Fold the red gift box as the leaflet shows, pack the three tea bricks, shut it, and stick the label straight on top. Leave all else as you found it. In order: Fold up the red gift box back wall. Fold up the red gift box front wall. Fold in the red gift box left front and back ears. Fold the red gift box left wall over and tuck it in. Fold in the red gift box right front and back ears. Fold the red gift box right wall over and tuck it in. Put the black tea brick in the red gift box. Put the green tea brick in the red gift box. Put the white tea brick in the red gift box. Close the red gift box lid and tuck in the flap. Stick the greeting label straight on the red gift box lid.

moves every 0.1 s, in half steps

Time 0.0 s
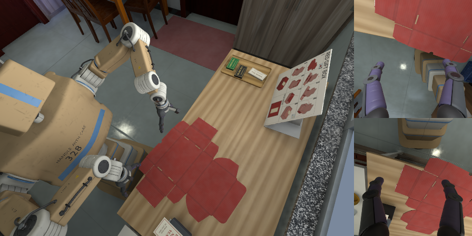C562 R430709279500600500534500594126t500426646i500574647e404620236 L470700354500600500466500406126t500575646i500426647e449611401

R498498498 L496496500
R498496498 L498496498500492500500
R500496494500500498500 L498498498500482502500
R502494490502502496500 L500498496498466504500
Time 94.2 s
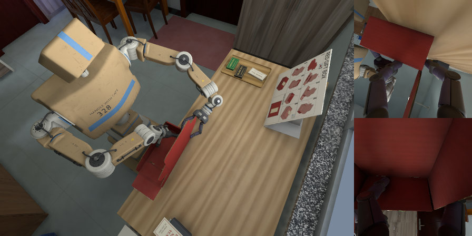C562 R472735352526587543414500551106t500438646i500561646e414658288 L496724344432537437573540444050t500534646i500468647e494669423

R504510518500500500500 Lt500499500
R500514516i500498501 Li500504500
R496516512t500503501
R494518510 Lt500499500
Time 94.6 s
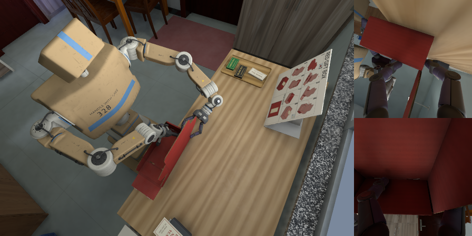C562 R472737354526587542415500552108t500436646i500561646e414660289 L496724344432537437573540444050t500534646i500468647e494669423

R494518510t500505501i500497501
R496514508
Rt500505501i500497501
Rt500508501i500492501
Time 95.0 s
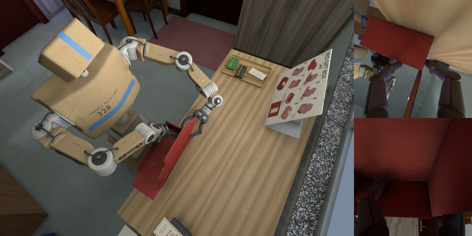C562 R472738354527587542415501553108t500436646i500560647e414660289 L496724344432537437573540444050t500534646i500468646e494670423

Rt500509501i500490501
hold
Rt500509502 L494500500
R496510504t500507502i500499501 L492494500
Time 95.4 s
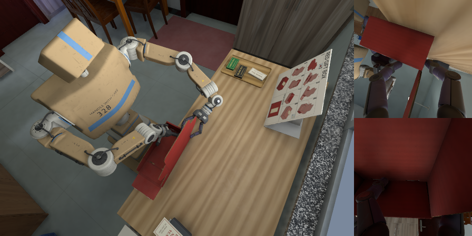C562 R472738354527587541415501553099t500436645i500552647e414660289 L496723344432537437573540444050t500534646i500468646e494669423

Rt500506501i500502500 L490496498
Rt500505501i500504500 L490500496t500499500
Rt500504501i500504500 L490506496i500502500
Rt500503501i500503500 L492510496
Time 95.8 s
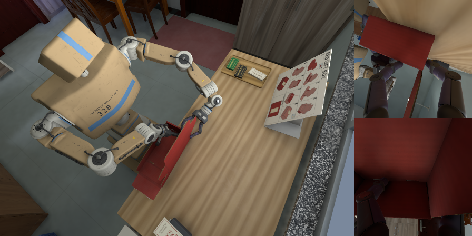C562 R472738354527587541415502553104t500436645i500556648e414660289 L496723344432537437573540444050t500535646i500469646e495669424

L492514496
Ri500502499 L492516496
L492518498
Rt500503501 L492520498t500497499i500507500
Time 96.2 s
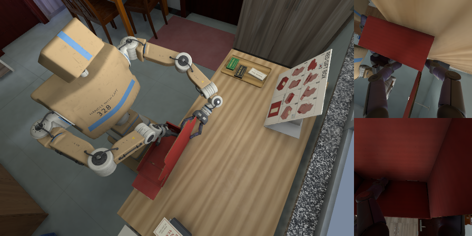C562 R472738354528587541415502552106t500436645i500559647e414661289 L496724343431536437572540444052t500535646i500467646e494670422

L492522498t500495499i500511499
L492526498t500494499i500513499
Lt500494499i500514499
Li500515499
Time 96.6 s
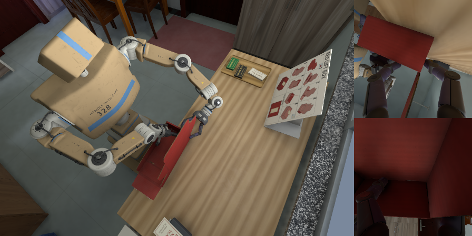C562 R472738354528587541415502552107t500436645i500559647e414661289 L496725343431536437572541444050t500531645i500466645e493671421

Li500514499
Lt500497500
Lt500498500i500513500
Li500512500
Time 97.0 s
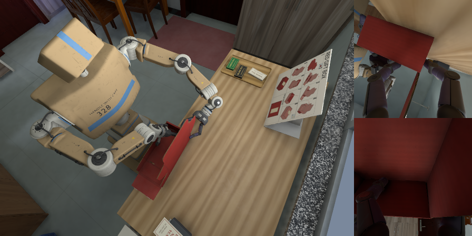C562 R472738354528587541415503552107t500436645i500559647e414661289 L496725343431536437572541444049t500531646i500465646e493671420

Lt500499500i500511500
Li500511500
R496506502504496504500t500503501i500501500 Lt500499500
R488498500510496502500t500500502i500504501e492502484 L496512506t500499500i500511499
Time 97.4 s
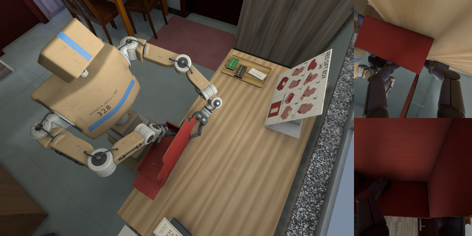C562 R472738354528586542415502552108t500435645i500559647e414661289 L495725342431536437572541445051t500531646i500464647e493671421

R480492496514496498500t500503501i500501500 L496508508
R474486486514498496500i500501500 L496506506
R472484474510498496500 L494502506
R464488452504498500500
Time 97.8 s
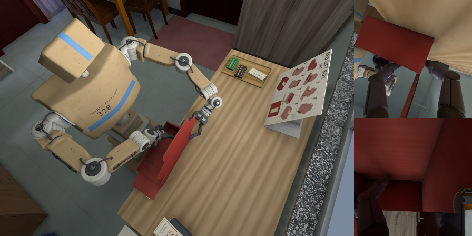C562 R467736350530582549414501551106t500438646i500561647e409662280 L495725342432537437573541445050t500533646i500466647e494670422

R458492434498498504500 Lt500499500i500509499
R455494422494500506500 Lt500499500i500507499
R455496420492500506500 Lt500499500
R453496418490500506500 Lt500500499i500506500
